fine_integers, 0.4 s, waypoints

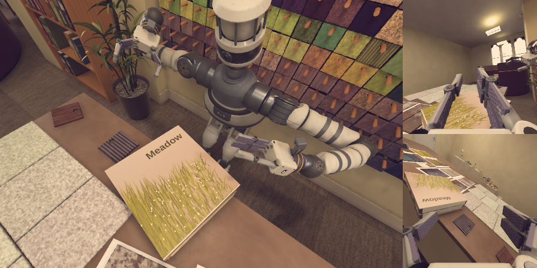R 311 -238 235, 86 43 -29, 52 -74 44, 120. L 356 187 216, 52 -79 31, -82 -57 -9, 30. Camera 637 226 609, -52 -30 -80, -58 81 7
31081,-23793,23532,22469,11363,18695,11995,35604,18663,21553,12974,-7853,18940,3035

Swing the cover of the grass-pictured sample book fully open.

31064,-23801,23536,22466,11355,18691,12000,32582,15255,15957,13312,-13774,16392,3036
